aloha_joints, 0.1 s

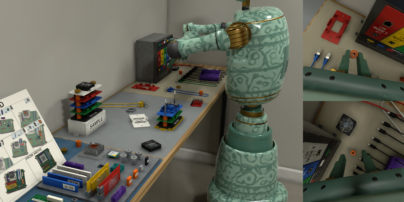R joints 74 50 -71 113 98 -124 -33, 508 -284 110, 25 -25 -93, -73 -68 -2, 41. L joints 82 5 -88 100 85 -129 -31, 503 -25 120, 57 13 -81, 23 -97 1, 18. Torso joints 290. Base. Camera -249 2050 698, 36 -87 -34, -92 -39 1
[1.434, 0.081, -1.529, 1.743, 1.477, -2.254, -0.545, 0.17, 1.295, 0.875, -1.233, 1.965, 1.715, -2.172, -0.577, 0.37, 0.290, 0.000, 0.000, 0.000]

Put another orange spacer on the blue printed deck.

[1.508, 0.205, -1.579, 1.900, 1.675, -2.384, -0.273, 0.13, 1.241, 0.860, -1.231, 1.942, 1.608, -2.122, -0.666, 0.37, 0.290, 0.000, 0.000, 0.000]
